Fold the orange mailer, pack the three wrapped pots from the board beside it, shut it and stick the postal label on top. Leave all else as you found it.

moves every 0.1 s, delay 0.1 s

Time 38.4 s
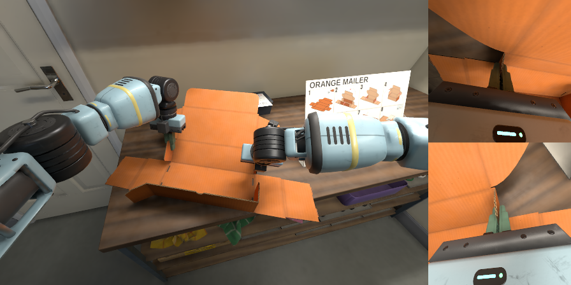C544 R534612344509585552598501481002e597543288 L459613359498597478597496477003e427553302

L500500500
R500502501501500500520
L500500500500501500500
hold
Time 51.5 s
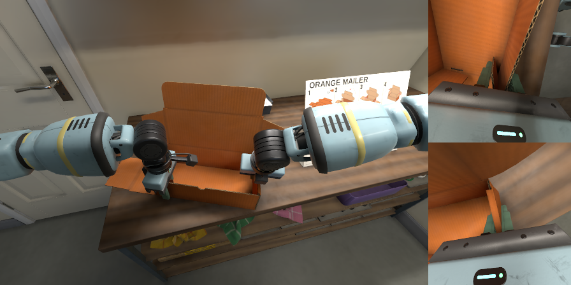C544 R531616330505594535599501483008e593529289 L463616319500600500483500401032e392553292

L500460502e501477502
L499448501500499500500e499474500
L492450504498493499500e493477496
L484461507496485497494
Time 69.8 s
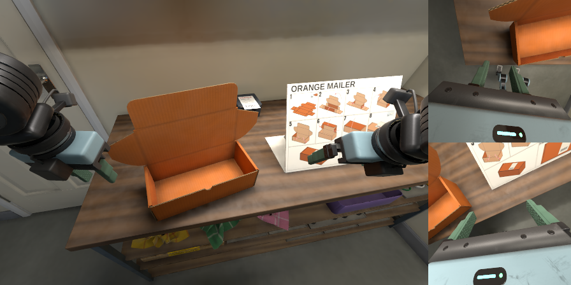C544 R569575312502587550600500495110e633524245 L438576302501598518600500495045e364532267

B505469508
B505467509
B506465509
B506464509
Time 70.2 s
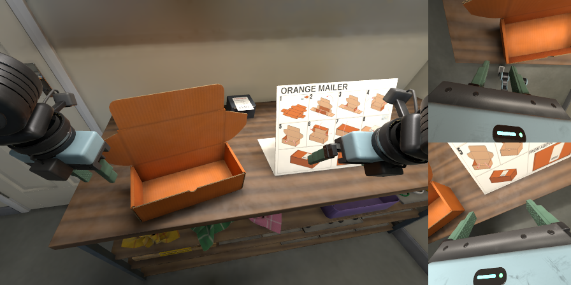C544 R569575312502587550600500495110e634524246 L438576302501598518600500495045e366532266

B506463509
B506463510
B507463510
B507462510
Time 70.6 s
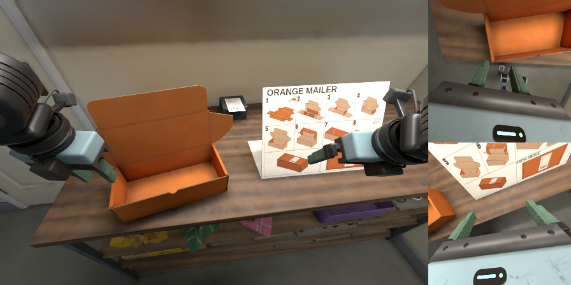C544 R569575312502587550600500495110e632524245 L438576302501598518600500495045e364532267

B507461510
B506459511
B506459511
B507459511
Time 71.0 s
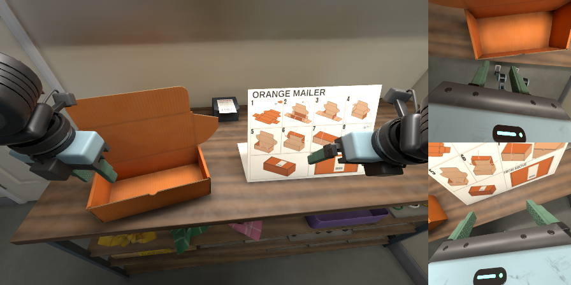C544 R569575312502587550600500495110e634524246 L438576302501598518600500495045e366532266

B507460511
B507459511
B507459511
B507459511
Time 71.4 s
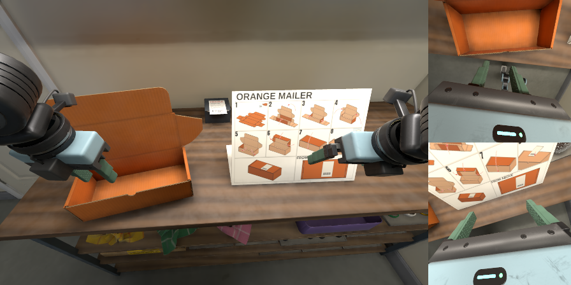C544 R569575312502587550600500495110e632524245 L438576302501598518600500495045e364532266

B507459510
B507458510
B507459511
B507460511
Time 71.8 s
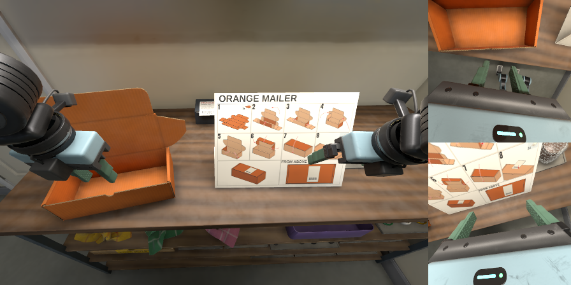C544 R569575312502587550600501495110e634524246 L438576302501598518600500495045e366532266

B507460511
B507461510
B506462510
B506462510
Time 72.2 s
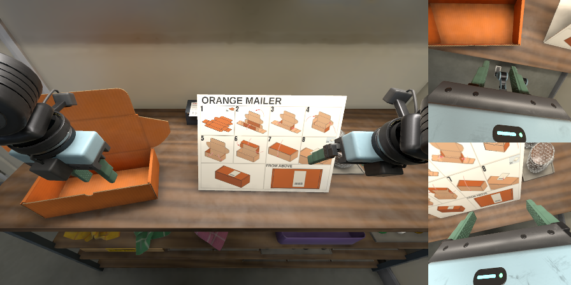C544 R569575312502587550600501495110e634524246 L438576302501598518600500495045e365532266

B506463510
B506464509
B506465509
B506466509
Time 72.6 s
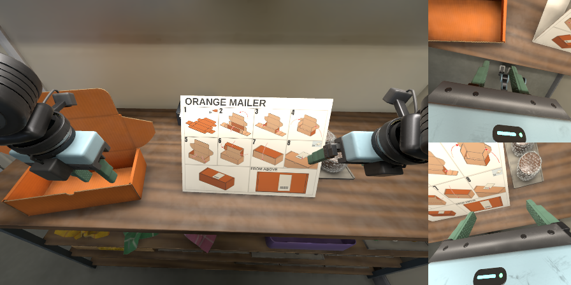C544 R569575312502587550600501495110e634524246 L438576302501598518600500495045e366532266

B506468509
B505469508
B505470508
B505472507
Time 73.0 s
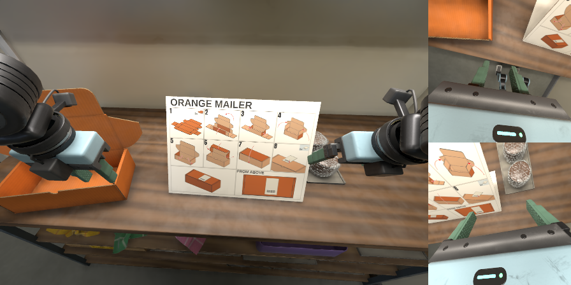C544 R569575312502587550600500495110e634524246 L438576302501598518600500495045e366532266

B504473507
B504474507
B504476506
B504478506
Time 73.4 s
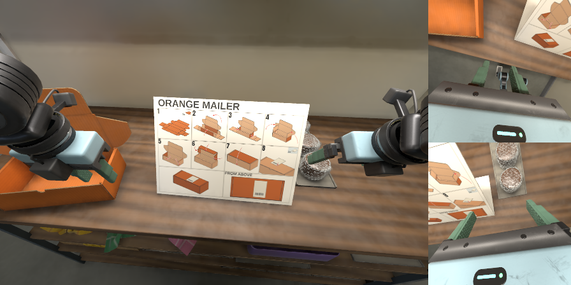C544 R569575312502587550600501495110e634524246 L438576302501598518600500495045e366532266

B503480505
B503482505
B503483504
B502485504
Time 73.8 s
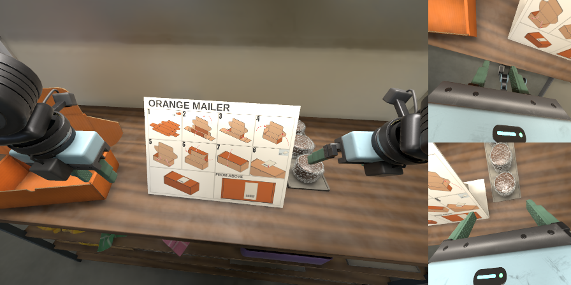C544 R569575312502587550600501495110e633524246 L438576302501598518600500495045e365532266

B502487504
B502489503
B502491502
B501493502
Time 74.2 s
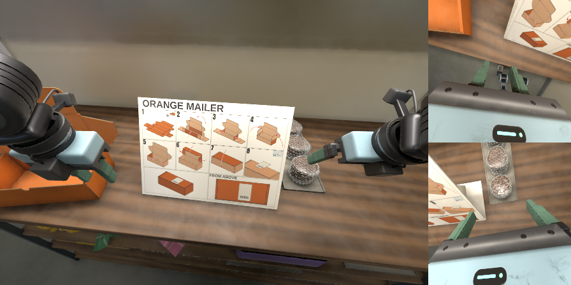C544 R569575312502587550600501495110e634524246 L438576302501598518600500495045e365532266

B501494502
hold
hold
hold
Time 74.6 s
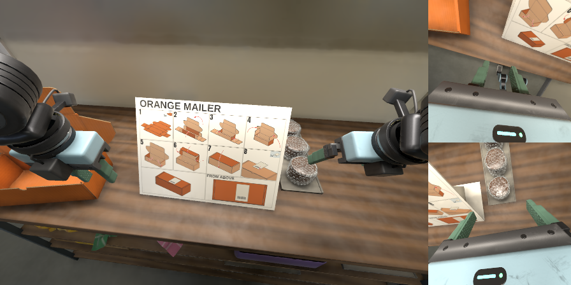C544 R569575312502587550600501495110e634524246 L438576302501598518600500495045e365532266

hold
hold
hold
R505506512500498500500
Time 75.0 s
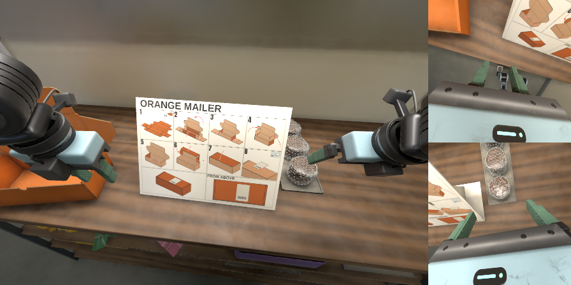C544 R569575312502587550600501495110e634524246 L438576302501598518600500495045e366532266

R510513526501496500500
R514520541501495500500
R515523552502495500500e493506517
R513523557502495500500e488504524
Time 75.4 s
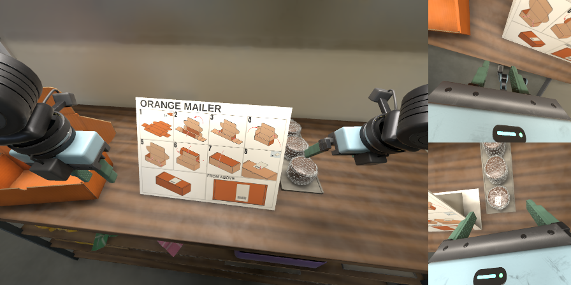C544 R574582329499586551600501502110e633527250 L438576302501598518600500495045e366532266

R510521559502495500500e484505529
R508520560502495500500e480504532
R506519560502495500500
R503516560502495500500
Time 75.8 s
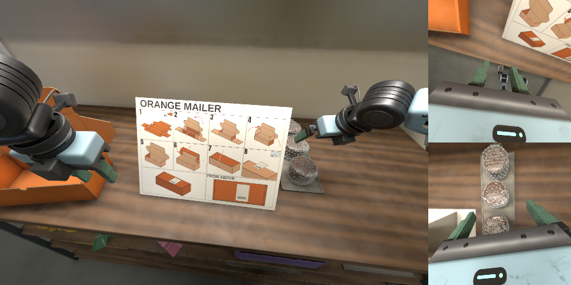C544 R578590351495585552600500508110e627528260 L438576302501598518600500495045e366532266

R501514557502496500500
R499510546502497500500
R499506532502497500500e480506520
R499502516
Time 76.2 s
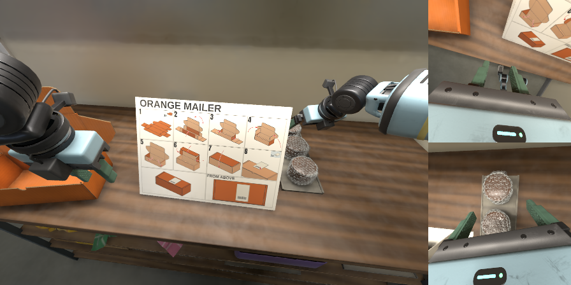C544 R578595372492584553599500514110e617534274 L438576302501598518600500495045e366532266

R499500505
hold
R500500500
R500502502
R499510511
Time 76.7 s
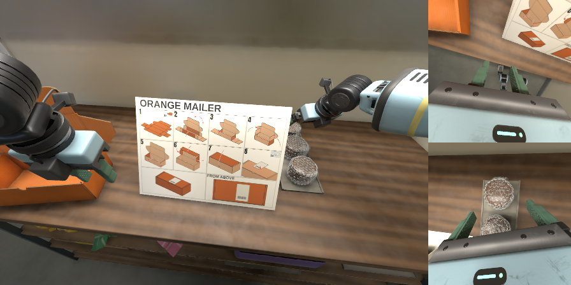C544 R578596375492584554599500515110e613534277 L438576302501598518600500495045e366532266

R497519521
R496527525
R496530523
R497526517
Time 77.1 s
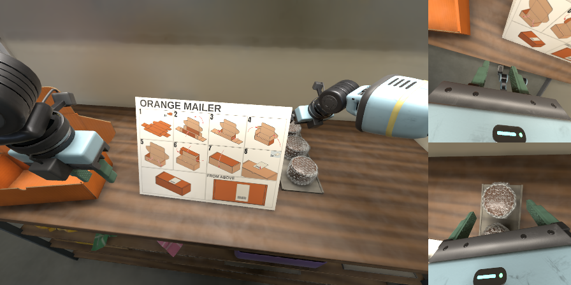C544 R577605383492584554599500515110e605542284 L438576302501598518600500495045e366532266

R498519511
R499509506
hold
hold
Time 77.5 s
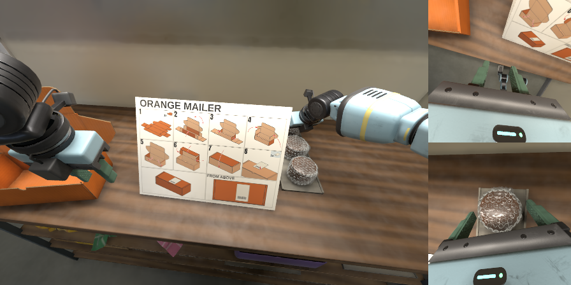C544 R576612388492584554599500515110e601546286 L438576302501598518600500495045e366532266

R501500500500500500496
hold
R500500500
R500500500500500500496
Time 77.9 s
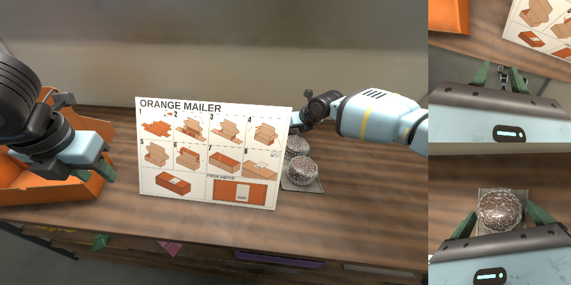C544 R576612388492584554599500515106e601547286 L438576302501598518600500495045e366532266

hold
R500500500500500500496
hold
R500500500500500500496
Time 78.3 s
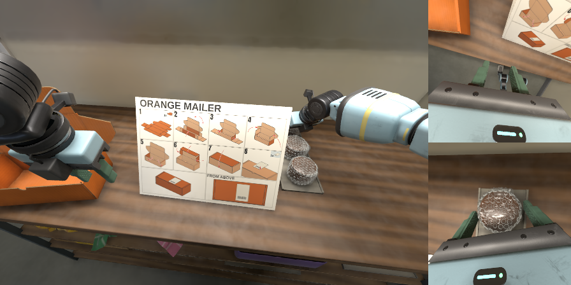C544 R576611388492584554599500515098e601547286 L438576302501598518600500495045e366532266

hold
R500500500500500500496
hold
R500500500500500500496
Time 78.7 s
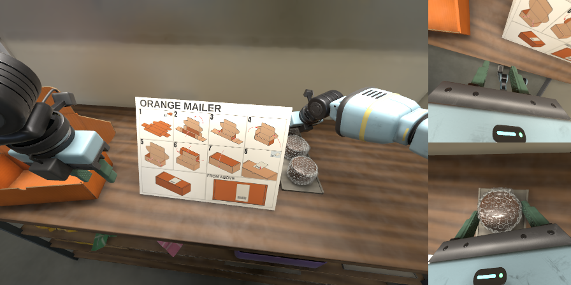C544 R576611388492584554599500515090e601547286 L438576302501598518600500495045e366532266

hold
R500500500500500500496
hold
R500500500500500500496
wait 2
R500491500
R500480500e502487499
R499465501e502479499
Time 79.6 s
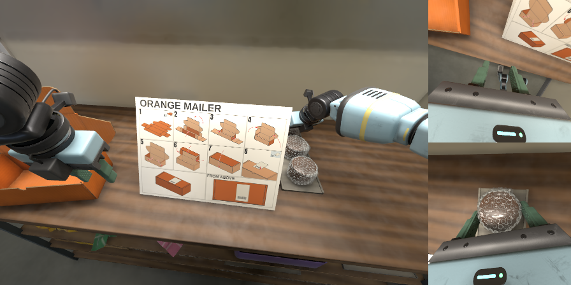C544 R576611388492584554599500515086e601546286 L438576302501598518600500495045e366532266

R498456499
R492453492500499500500
R487456483
R493461469500499500500
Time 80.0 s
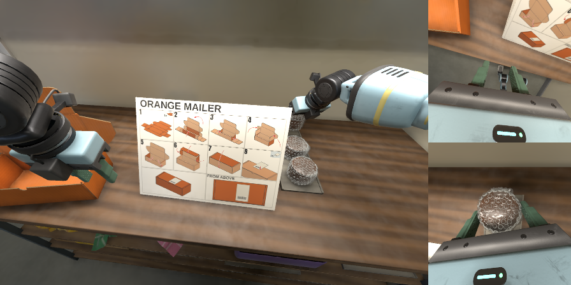C544 R574592386491584554599500515086e605534283 L438576302501598518600500495045e366532266

R502465457500498500500e533474470 Le501500500
R507468450e536477465
R506470448e534483463
R503473446499499501500e531489463
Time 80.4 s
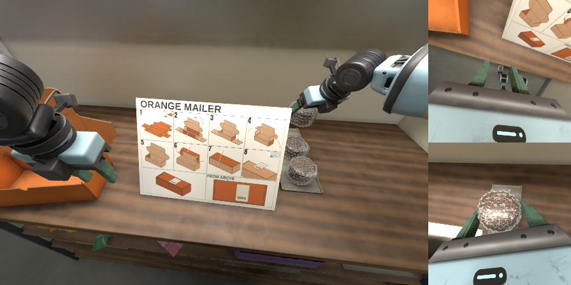C544 R574579370491583554599500517086e616527273 L438577302501598518600500495045e366533266

R500473447e526489464
R495476446499499500500
R489479445499499500500
R481483446
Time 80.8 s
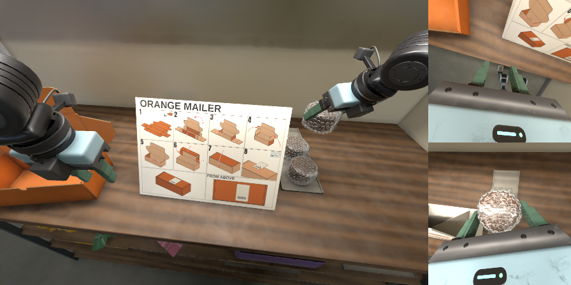C544 R573567344490584554598500518086e629522254 L438576302501598518600500495045e366533266

R475487447500499500500
R468491451
R461495455499499500500
R456500461
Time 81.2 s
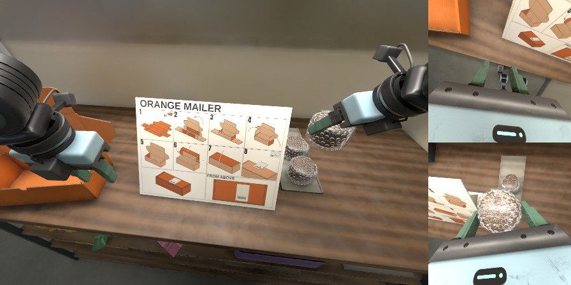C544 R562562322490584554598500519086e631519250 L438576302501598518600500495045e366533266

R455504466500499500500
R464505475
R475503484
R488502493
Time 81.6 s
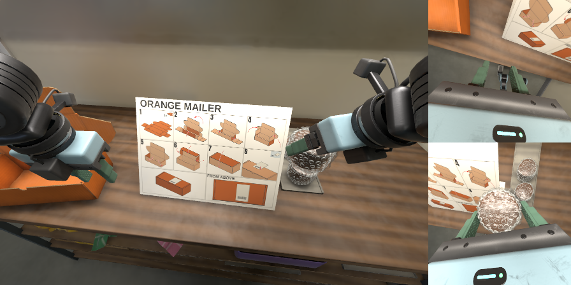C544 R546563310489584554598499520086e624514257 L438576302501598518600500495045e366533266

R496501497
hold
hold
hold
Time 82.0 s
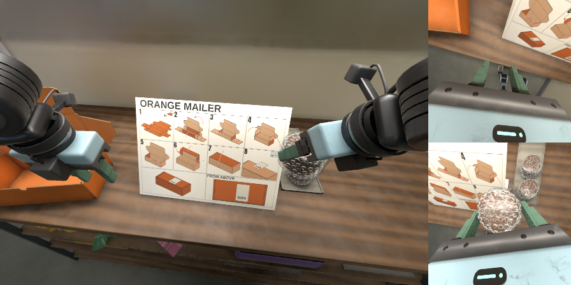C544 R544564308489584553598500521086e624514258 L438576302501598518600500495045e366533266

hold
R499498501
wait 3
B500501501
B500504504
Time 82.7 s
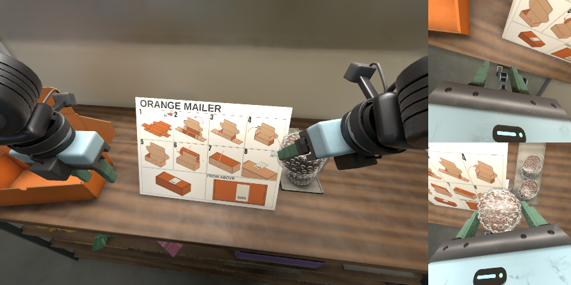C544 R543563309489584553598500520086e623514258 L438576302501598518600500495045e366533266

B499508507
B498513511
B498517515
B497521520
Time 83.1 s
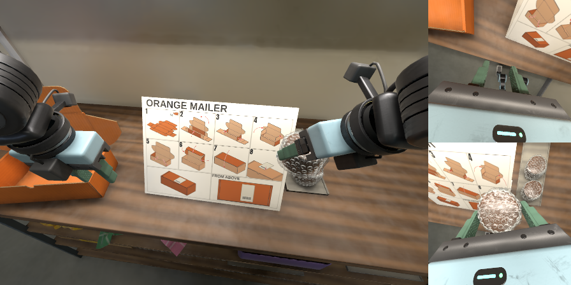C544 R543564309489584553598500521086e622514259 L438576302501598518600500495045e364533265

B496524523
B496528525
B496531528
B495533531
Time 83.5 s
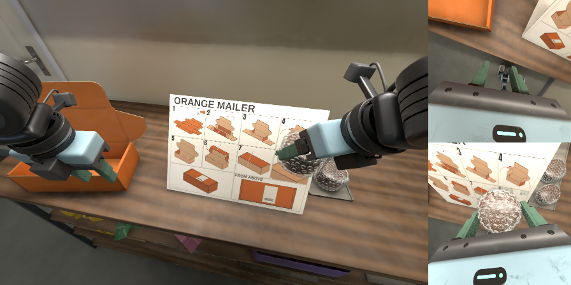C544 R543563309489584553598500521086e621514260 L438576302501598518600500495045e363533265

B495535533
B495537534
B494537534
B494538535
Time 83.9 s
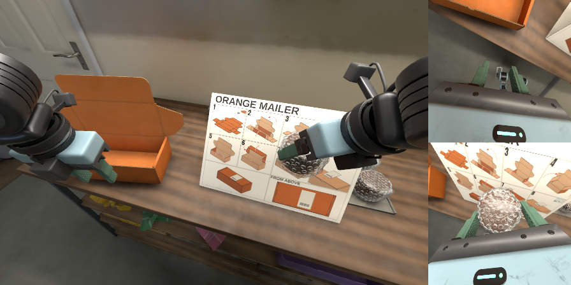C544 R543563309489584553598500520086e623514258 L438576302501598518600500495045e366533266

B494538536
B494538535
B495538535
B495536533
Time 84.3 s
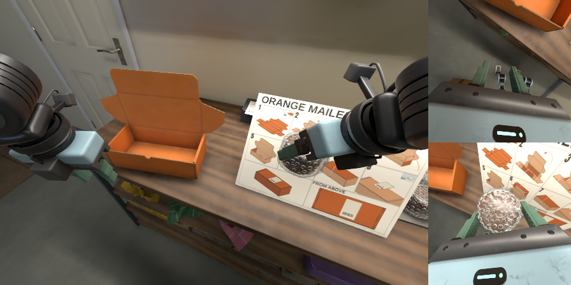C544 R543563309489584553598500520086e623514258 L438576302501598518600500495045e366533266

B495534531
B495531529
B496529527
B496526524
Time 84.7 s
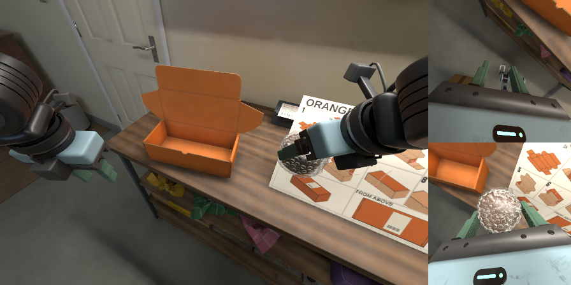C544 R543563309489584553598500520086e624514258 L438576302501598518600500495045e366533266

B497522520
B498518517
B498514513
B499510509
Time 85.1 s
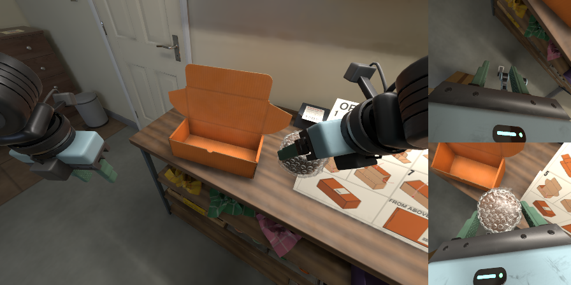C544 R543563309489584553598500520086e624514258 L438576302501598518600500495045e366533266

B499506506
hold
hold
hold
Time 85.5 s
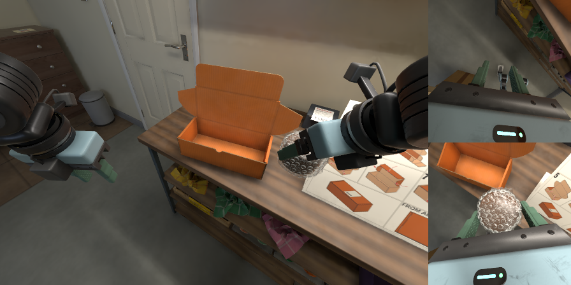C544 R543563309489584553598500520086e624514258 L438576302501598518600500495045e366533266

hold
hold
hold
hold
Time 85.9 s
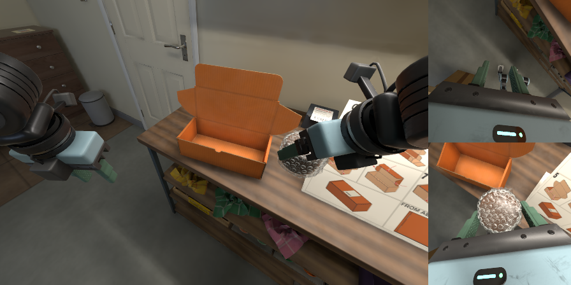C544 R543563309489584553598500520086e624514258 L438576302501598518600500495045e366533266

R492503510
R481507522500499500500
R471511533500498500500
R465513541501497500500
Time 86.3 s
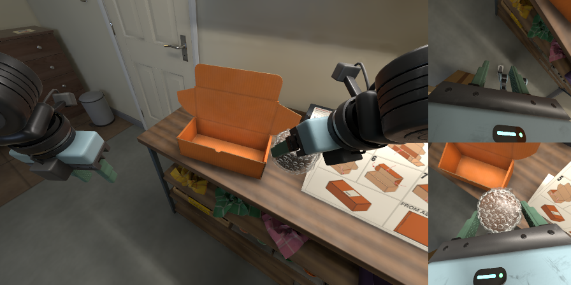C544 R539565313489584553598500521086e619514263 L438576302501598518600500495045e366533267

R462514544501497500500e461501535
R462514544500497500500e460503532
R461514545501497500500e459507530
R461514545501497500500e458511528
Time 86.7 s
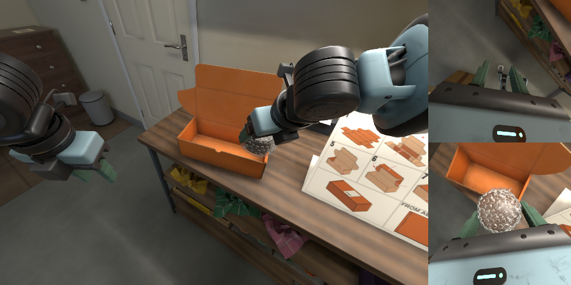C544 R524571331487584552597500525086e604515278 L438576302501598518600500495045e366533266

R461514545501497500500e457513525
R461514545501497501500e456515522
R461514544501497501500e454519520
R462512544501497500500e451521518
